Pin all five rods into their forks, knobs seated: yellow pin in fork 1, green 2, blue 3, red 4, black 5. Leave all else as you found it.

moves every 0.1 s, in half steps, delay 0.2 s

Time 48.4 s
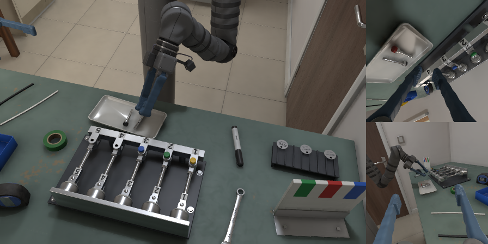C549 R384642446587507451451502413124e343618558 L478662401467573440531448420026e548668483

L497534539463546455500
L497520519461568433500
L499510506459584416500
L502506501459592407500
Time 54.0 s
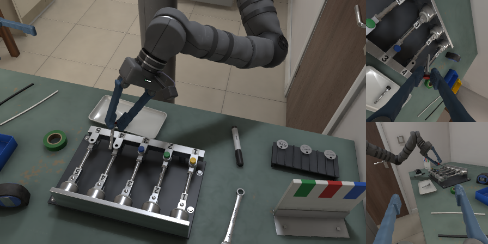C549 R384642446587508451451502413124e343618558 L464646372450579465437439451014e565629428

L499504502569388549500e485520510
L500504500569388549500e485520510
L500504500569388549500e484522512
L500504500565394547500e484522512
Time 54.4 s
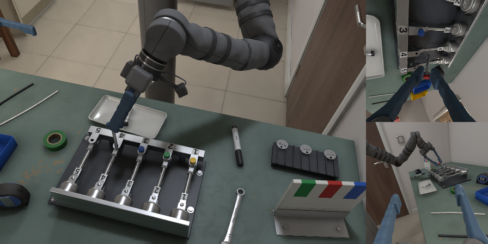C549 R384642446587508451451502413124e343618558 L464647372451579464501459409014e562633430

L500510500547424535500
L500516500
L500514500
hold
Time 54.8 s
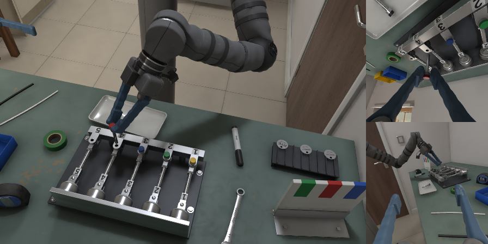C549 R384642446587508451451502413124e343618558 L464648372451579464556497417014e560636432

hold
hold
hold
L500504500
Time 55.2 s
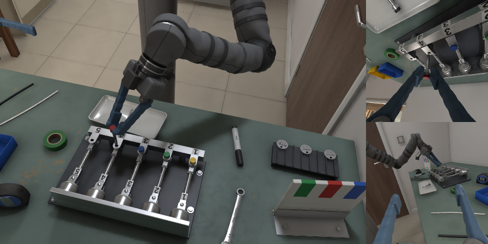C549 R384642446587508451451502413124e343618558 L464649372451579464558500419014e560636432

L500508500498500499500
L500514500
L500516500
hold
L500506500
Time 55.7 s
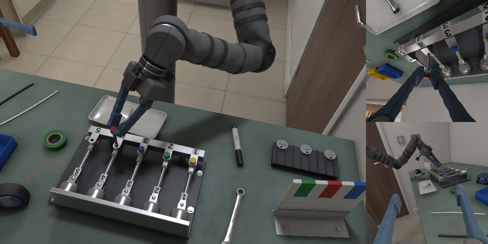C549 R384642446587508451451502413124e343618558 L464651372451579464558499419014e560637433

hold
hold
hold
L500510500
L500520500
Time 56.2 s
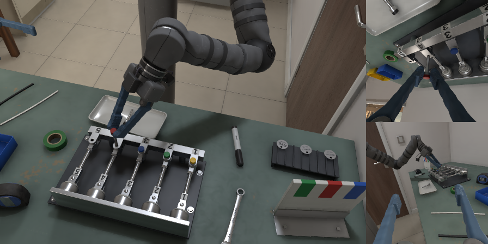C549 R384642446587508451451502413124e343618558 L464652372451579464558499419014e560638433

L500536500
L500544500
L500544500
L500538500
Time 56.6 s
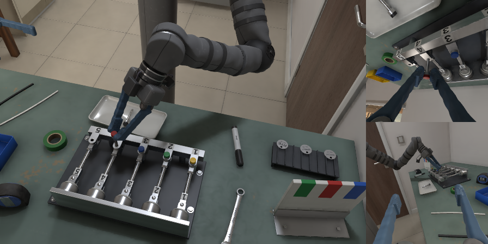C549 R384642446587508451451502413124e343618558 L464657372451579464558499419014e560640435

L500528500
L500520500500500500511
hold
hold
